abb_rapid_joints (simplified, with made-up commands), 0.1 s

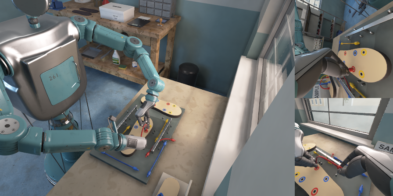R joints 84 30 -100 75 95 -21 35, 602 -48 114, -15 57 -81, 97 25 0, 1, tips 16 36 125, 16 58 127, 7 45 63. L joints 78 27 -91 65 121 -50 -111, 571 74 74, 41 -22 -89, 51 86 2, 0, tips 15 -39 126, 16 -55 126, 7 -44 67. Torso joints 294. Base. Camera 841 -498 817, -32 68 -65, 89 45 3
T_ROB_R: MoveAbsJ [83.8,30.2,-100.5,74.5,95.0,-20.8,34.8], v10, fine, tool0;
T_ROB_R: g_MoveTo 0.6;
T_ROB_R: Set_thumb [15.7,35.8,124.6];
T_ROB_R: Set_index [16.5,58.2,126.5];
T_ROB_R: Set_middle [6.8,44.6,62.9];
T_ROB_L: MoveAbsJ [78.4,26.6,-91.0,64.9,120.5,-49.8,-111.1], v10, fine, tool0;
T_ROB_L: g_MoveTo 0.0;
T_ROB_L: Set_thumb [14.9,-39.0,125.8];
T_ROB_L: Set_index [16.3,-54.5,126.4];
T_ROB_L: Set_middle [6.5,-44.3,66.5];
Set_torso [294.0];
Set_base [0.0,0.0,0.0];

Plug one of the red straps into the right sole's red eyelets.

T_ROB_R: MoveAbsJ [83.8,30.0,-100.4,74.4,95.1,-20.8,34.7], v10, fine, tool0;
T_ROB_R: g_MoveTo 0.0;
T_ROB_R: Set_thumb [16.1,44.2,122.3];
T_ROB_R: Set_index [17.1,49.0,123.8];
T_ROB_R: Set_middle [6.8,44.6,63.7];
T_ROB_L: MoveAbsJ [78.5,23.6,-91.4,59.4,121.3,-53.9,-110.8], v300, fine, tool0;
T_ROB_L: Set_thumb [15.9,-54.0,120.8];
T_ROB_L: Set_index [18.3,-41.5,121.4];
T_ROB_L: Set_middle [6.5,-44.3,66.1];
Set_base [-0.1,-0.1,0.0];
